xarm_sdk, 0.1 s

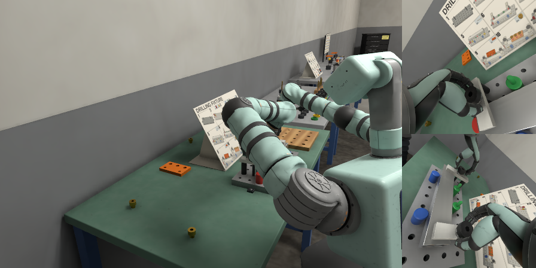R 673 -212 118, 0 0 -100, 8 100 0, 42, tips 13 12 104, 20 67 105, 5 67 105. L 551 -6 118, 0 0 -100, -70 -72 0, 41, tips 13 -13 104, 20 -66 105, 5 -66 105. Base. Camera -258 661 589, 83 -45 -34, -49 -87 -4
right.set_servo_cartesian([673.1, -212.1, 117.8, -179.9, 0.1, 175.6])
right.set_gripper_position(440)
right.move_thumb(13.0, 12.2, 104.4)
right.move_index(19.9, 66.5, 105.1)
right.move_middle(5.0, 66.6, 104.9)
left.set_servo_cartesian([551.4, -5.9, 117.8, 179.9, 0.1, -44.1])
left.set_gripper_position(432)
left.move_thumb(13.0, -12.6, 104.4)
left.move_index(20.4, -66.1, 105.3)
left.move_middle(5.0, -66.3, 105.4)
base.move(0.0, 0.0, 0.0)

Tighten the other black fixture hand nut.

right.set_servo_cartesian([673.5, -212.2, 118.0, -180.0, 0.0, 174.6])
right.set_gripper_position(234)
right.move_thumb(13.0, 24.2, 104.4)
right.move_index(19.9, 54.5, 105.1)
right.move_middle(5.0, 55.6, 104.9)
left.set_servo_cartesian([552.9, -6.0, 117.2, 179.9, -0.5, -45.6])
left.set_gripper_position(259)
left.move_thumb(13.0, -21.6, 104.4)
left.move_index(20.4, -57.1, 105.3)
left.move_middle(5.0, -57.3, 105.4)
